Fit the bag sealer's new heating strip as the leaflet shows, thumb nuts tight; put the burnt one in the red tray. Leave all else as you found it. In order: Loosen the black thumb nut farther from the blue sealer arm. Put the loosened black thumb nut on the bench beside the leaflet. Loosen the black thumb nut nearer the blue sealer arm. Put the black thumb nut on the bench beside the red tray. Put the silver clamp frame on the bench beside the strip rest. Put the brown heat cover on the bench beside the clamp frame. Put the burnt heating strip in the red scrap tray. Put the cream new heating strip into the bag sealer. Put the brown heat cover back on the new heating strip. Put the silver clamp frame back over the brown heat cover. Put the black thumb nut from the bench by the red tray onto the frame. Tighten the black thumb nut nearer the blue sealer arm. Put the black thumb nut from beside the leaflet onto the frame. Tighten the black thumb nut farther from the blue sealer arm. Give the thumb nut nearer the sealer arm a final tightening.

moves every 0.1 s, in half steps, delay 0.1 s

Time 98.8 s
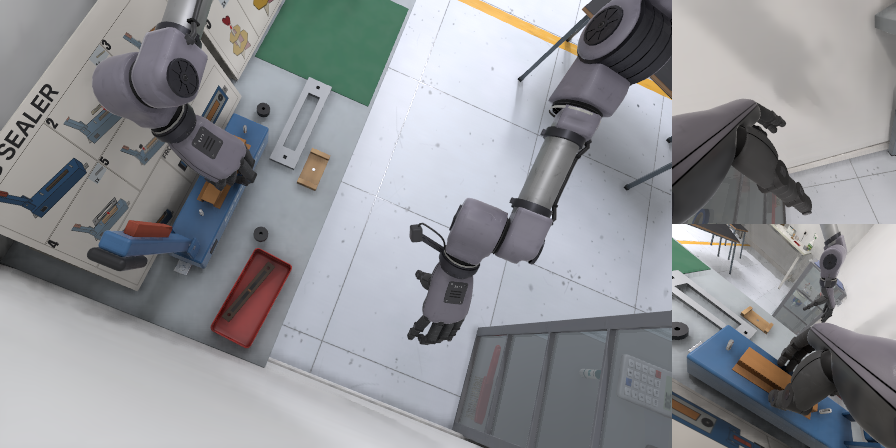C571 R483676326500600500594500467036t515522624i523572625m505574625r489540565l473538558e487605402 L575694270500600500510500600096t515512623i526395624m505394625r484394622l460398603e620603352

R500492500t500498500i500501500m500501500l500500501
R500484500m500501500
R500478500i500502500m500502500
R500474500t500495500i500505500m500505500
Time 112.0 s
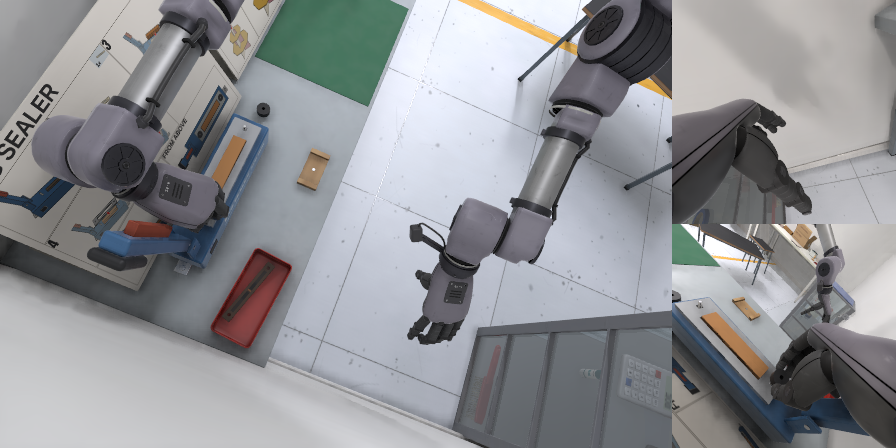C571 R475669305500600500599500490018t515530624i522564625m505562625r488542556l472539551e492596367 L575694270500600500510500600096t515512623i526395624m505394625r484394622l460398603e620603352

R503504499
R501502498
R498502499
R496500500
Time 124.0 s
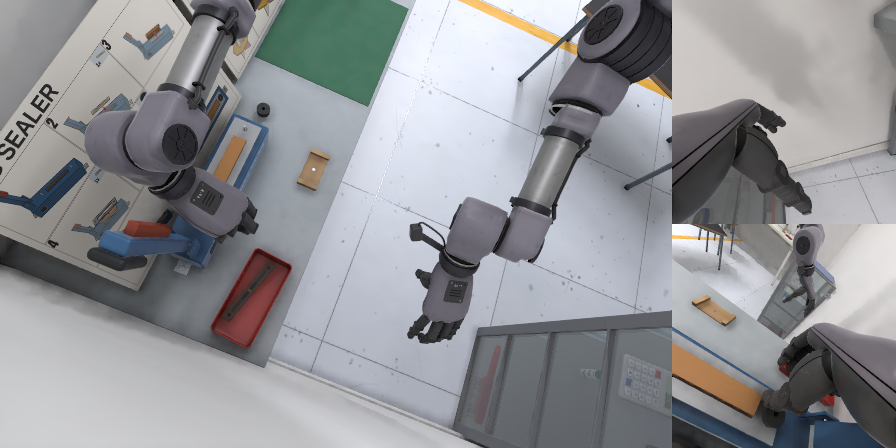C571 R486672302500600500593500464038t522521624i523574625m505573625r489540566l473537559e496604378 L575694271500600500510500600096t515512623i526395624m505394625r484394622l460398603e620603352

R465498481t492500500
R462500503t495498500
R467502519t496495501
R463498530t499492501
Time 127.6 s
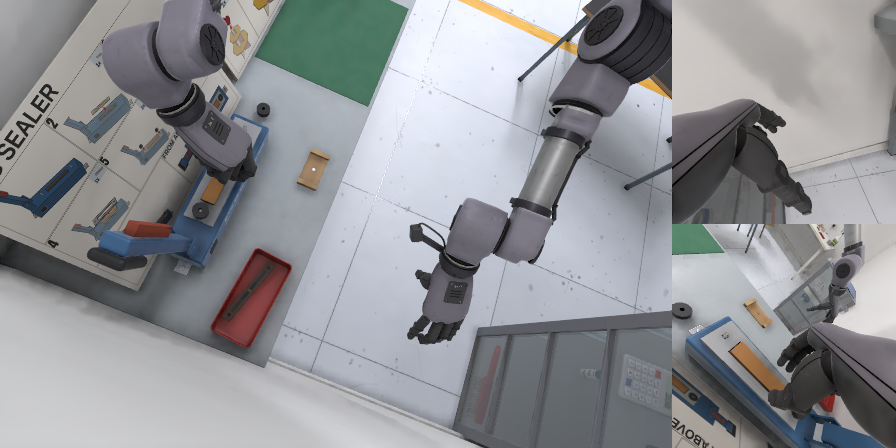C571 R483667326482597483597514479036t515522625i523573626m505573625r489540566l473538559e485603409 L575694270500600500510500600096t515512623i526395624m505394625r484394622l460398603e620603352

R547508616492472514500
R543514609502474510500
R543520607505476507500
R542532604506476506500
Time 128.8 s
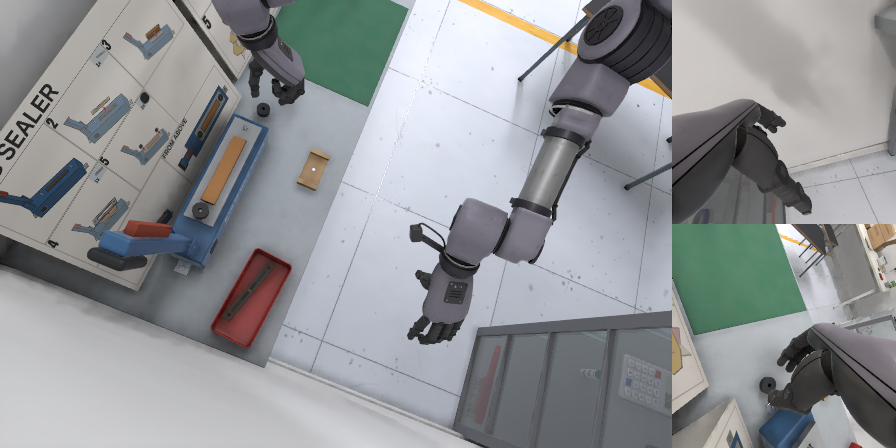C571 R500680367476594475595527512037t515521625i523573626m505573626r489540566l473538559e494597447 L575694270500600500510500600096t515512623i526395624m505394625r484394622l460398603e620603352

R485506485525500479500
R479518480534500471500
R483530482537500465500t500503500i500496500m500498500
R493538487526500473500t500506500i499493500m500495500
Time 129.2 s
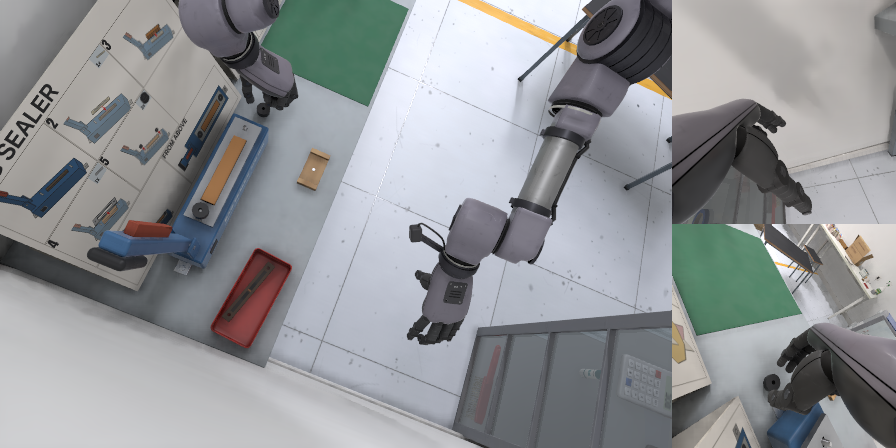C571 R498683365491599491598510516036t515521625i523572626m505572625r489540566l473538559e490599437 L575694270500600500510500600096t515512623i526395624m505394625r484394622l460398603e620603352

R498536495i499493500m500495500
R501524503t500506500i499492500m500495500
Rt500505500i499492500m500495500
Rt500505500i499492499m500495500
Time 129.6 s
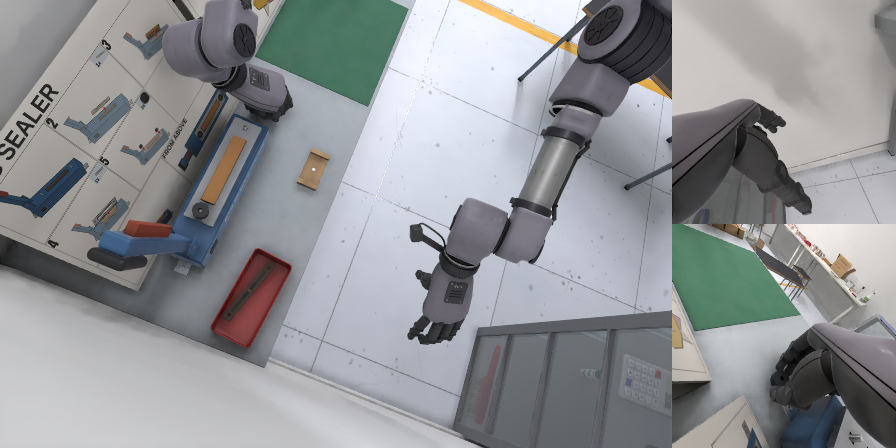C571 R498689365500600500599500516022t515527625i522564626m505566626r489540566l473538559e493605427 L575694270500600500510500600096t515512623i526395624m505394625r484394622l460398603e620603352

Rt500500499i500498499m500494500
Rt500503499i500497499m500499500
Rt501512497i499492498m500497498r500500499l500500499
Rt502521495i499488497m500494497r500500497l500500497
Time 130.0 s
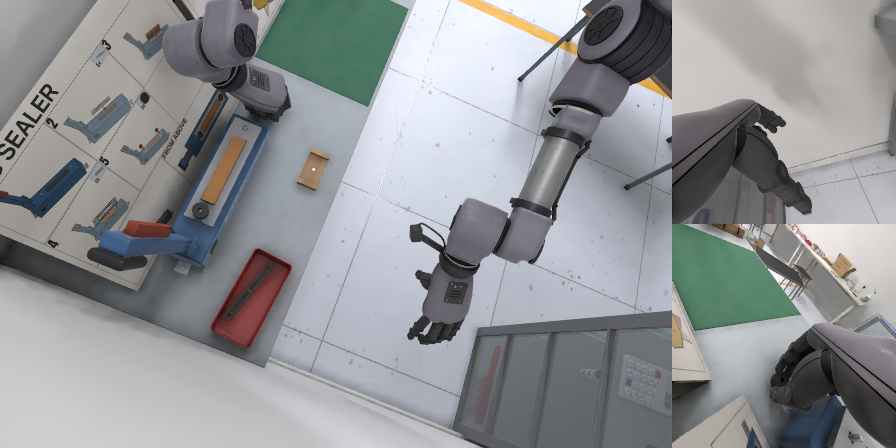C571 R498689365500600500599500516021t515526625i522561626m505563626r489540566l473538559e493605427 L575694270500600500510500600096t515512623i526395624m505394625r484394622l460398603e620603352

Rm500493497
R500496500t502518495r500500497
R498476499m500493497r500500497l500500498
R498450495499496502500l500500498
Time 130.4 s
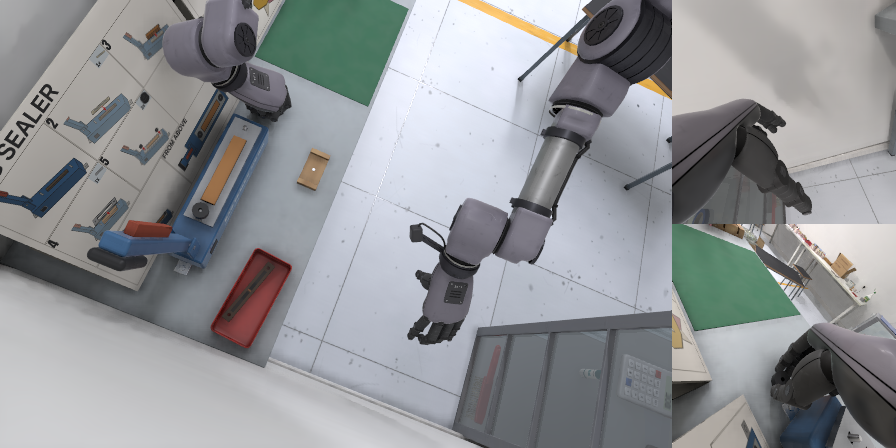C571 R498688365500600500599500516018t515529625i522561626m505563625r489540563l473538556e493605427 L575694270500600500510500600096t515512623i526395624m505394625r484394622l460398603e620603352

R492420480491486509500r500500497l500500498
R486406463487478511500t502519494i499488496m500492497r500500497l500501498
R474416434495472504500t503522493i499487495m500491496l500501498
R464444415507472495500t503524492i499485495m500490496r500501498l500501498
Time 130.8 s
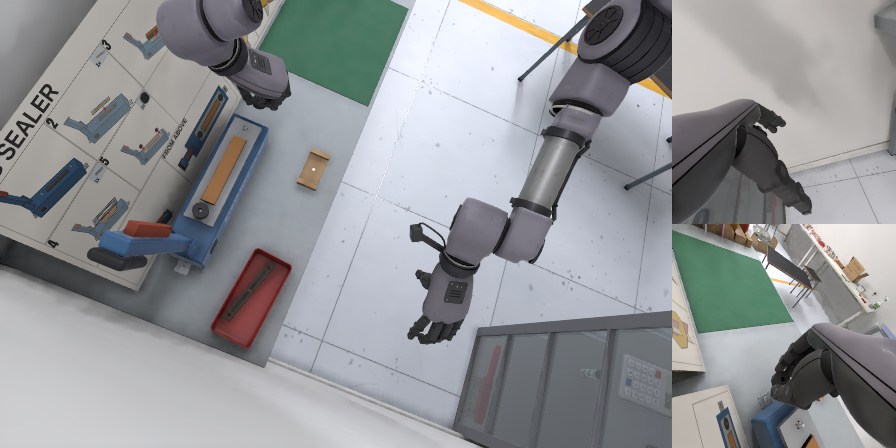C571 R496672359495600494596507526018t515529625i522561626m505563625r489540559l473539554e484599429 L575694271500600500510500600096t515512623i526395624m505394625r484394622l460398603e620603352

R472478421511478492500r500501498l500501498
R484506453510486494500i499486495l500501498
R494514481r500501499
R498508495503498499500
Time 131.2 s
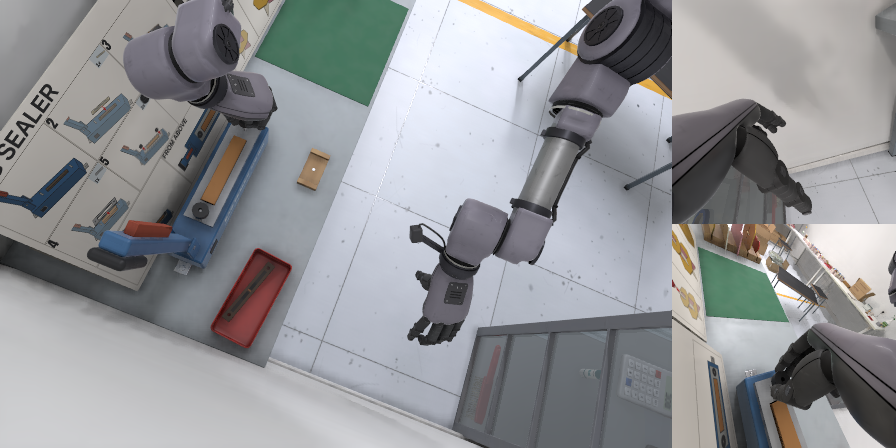C571 R491668347499600499592501539017t515529625i522560626m505562625r488541557l472540552e487604411 L575694270500600500510500600096t515512623i526395624m505394625r484394622l460398603e620603352

hold
R500500500r500502499
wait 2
R500504500
hold
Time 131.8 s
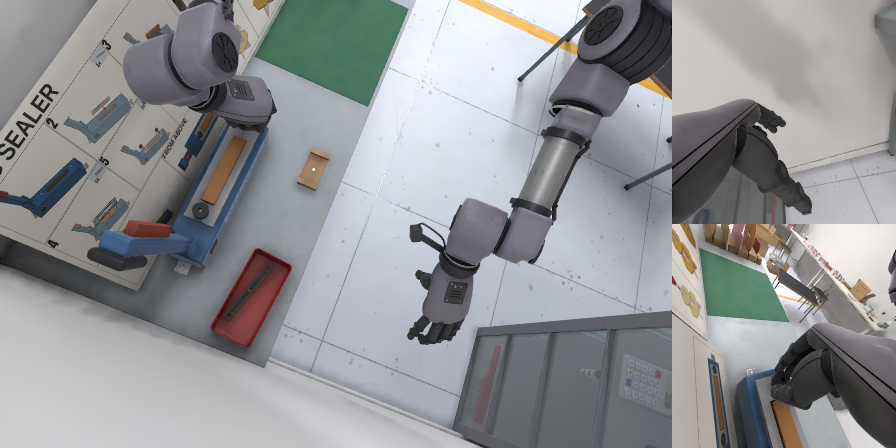C571 R490669346500600500592500540017t514529625i522560626m505562625r488543556l472540551e489605409 L575694270500600500510500600096t515512623i526395624m505394625r484394622l460398603e620603352

R502506501
R501504498
hold
R496500498
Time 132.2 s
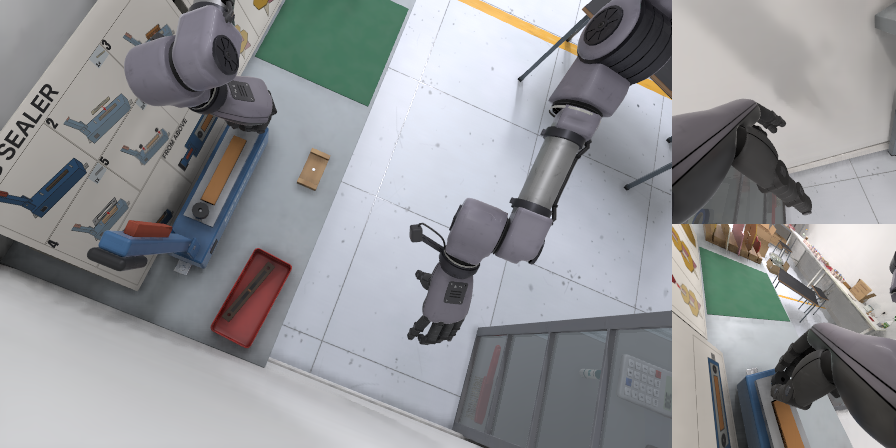C571 R491670346500600500592500540017t514529625i522560626m505562625r488544556l472540551e489606409 L575694270500600500510500600096t515512623i526395624m505394625r484394622l460398603e620603352

hold
R499502502
R503502504
R504502502
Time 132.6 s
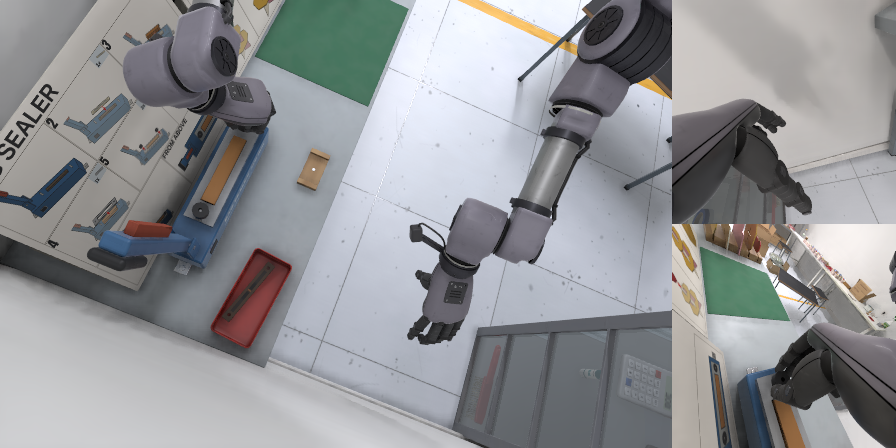C571 R490670346500600500592500540017t514529625i522560626m505562625r488544556l472540551e489606409 L575694270500600500510500600096t515512623i526395624m505394625r484394622l460398603e620603352

hold
R501502498
hold
R498502499
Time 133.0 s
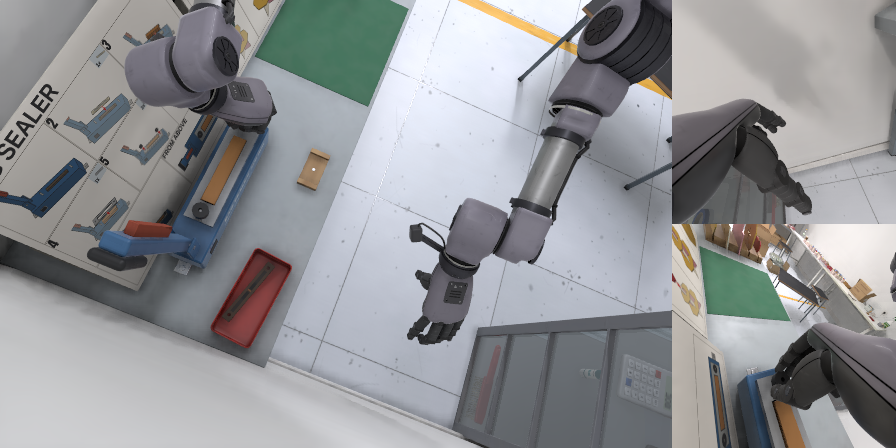C571 R490670346500600500592500540017t514529625i522560626m505562625r488544556l472540551e489606409 L575694270500600500510500600096t515512623i526395624m505394625r484394622l460398603e620603352

hold
R500500500
hold
R500500500
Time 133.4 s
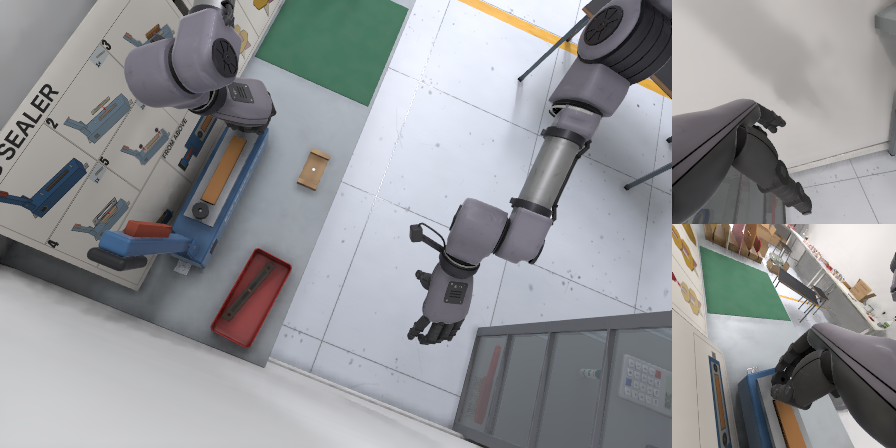C571 R490670346500600500592500540017t514529625i522560626m505562625r488544556l472540551e490606409 L575694270500600500510500600096t515512623i526395624m505394625r484394622l460398603e620603352

R500502500
R500506500
R500506500
R500506500500508500500
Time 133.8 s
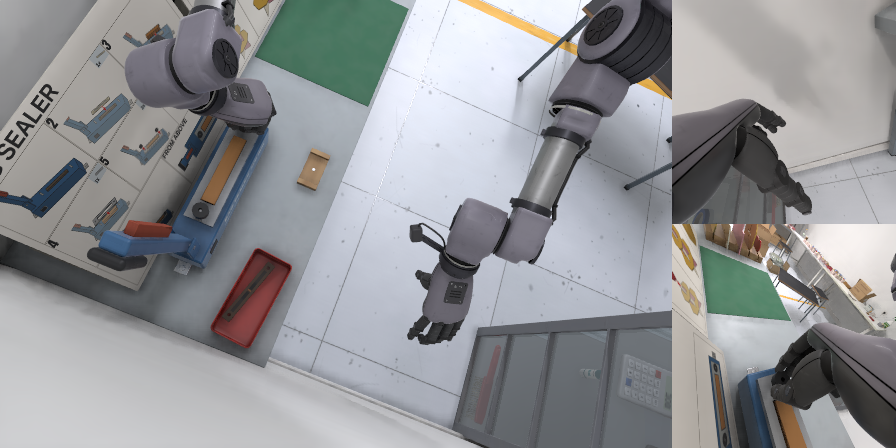C571 R490671346500600500592500540017t514529625i522560626m505562625r488544556l472540551e490606409 L575694270500600500510500600096t515512623i526395624m505394625r484394622l460398603e620603352

R501504498500546500500t504524492
R503502499500588500500
R503502499498614499500
R503500499498610499500t503518494i499489496m500493497
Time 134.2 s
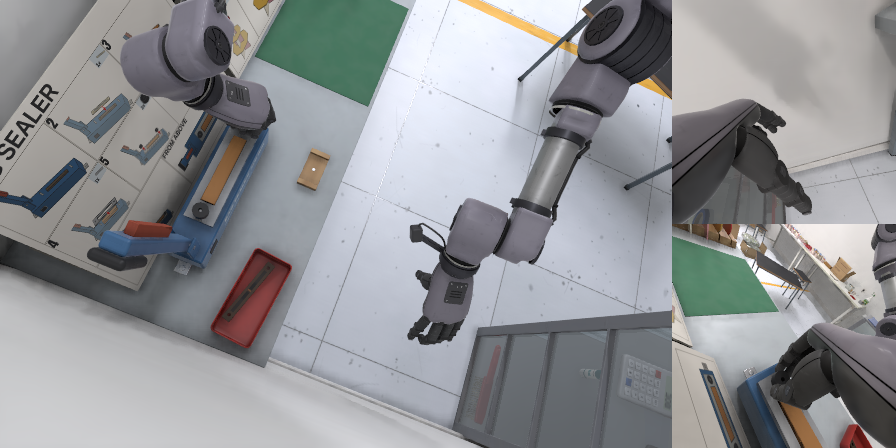C571 R491672346499600501599501510017t515529625i522560626m505562625r488544556l472540551e485602415 L575694270500600500510500600096t515512623i526395624m505394625r484394622l460398603e620603352

R501498498498570499500t501506499i500496499m500498499
R499498497498528499500t500499500i500501500m500501500
R497498496498506499500
Ri500501500m500501500
